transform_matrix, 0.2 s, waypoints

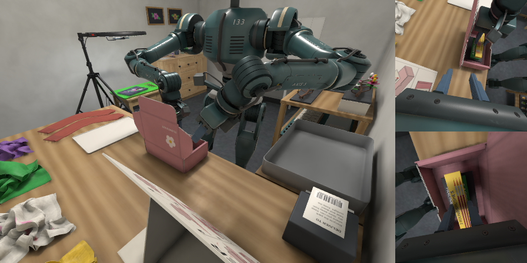R 441 -31 83, 0 0 -100, 100 -10 0, 29. L 529 145 193, -5 -58 -82, -100 9 0, 40. Base. Camera 886 371 450, -72 -48 -51, -55 84 -2
right matrix: 0.098 0.995 0.000 0.441 0.995 -0.098 0.004 -0.031 0.004 -0.001 -1.000 0.083; gripper: 0.029
left matrix: -0.077 -0.996 -0.050 0.529 -0.812 0.092 -0.576 0.145 0.578 -0.003 -0.816 0.193; gripper: 0.040
base: 0.000 0.000 0.000

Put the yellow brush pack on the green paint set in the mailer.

right matrix: 0.098 0.995 0.001 0.441 0.995 -0.098 -0.008 -0.033 -0.008 0.002 -1.000 0.056; gripper: 0.026
left matrix: -0.077 -0.996 -0.051 0.529 -0.812 0.092 -0.576 0.145 0.578 -0.003 -0.816 0.193
